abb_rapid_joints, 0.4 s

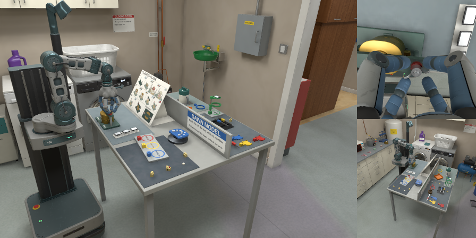R joints -31 -59 -10 123 0 68 132, 206 352 1008, 0 0 -100, 73 -68 0, 36, tips 0 -28 158, 28 0 157, 0 27 158, -29 0 157. Torso joints 569. Base. Camera 1638 -173 1667, -72 54 -44, 59 81 3
MoveAbsJ [-30.8,-58.7,-10.4,122.7,0.4,67.9,131.9], vmax, fine, tool0;
g_MoveTo 36.4;
Set_thumb [0.0,-27.9,157.6];
Set_index [28.4,0.0,157.4];
Set_middle [0.0,27.5,157.6];
Set_ring [-28.5,0.0,157.3];
Set_torso [568.8];
Set_base [0.0,0.0,0.0];

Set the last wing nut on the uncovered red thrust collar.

MoveAbsJ [-31.6,-61.6,-16.2,117.1,14.1,73.2,119.6], vmax, fine, tool0;
Set_thumb [0.0,-28.0,157.7];
Set_index [28.6,0.0,157.4];
Set_middle [0.0,28.4,157.5];
Set_ring [-27.7,0.0,157.3];
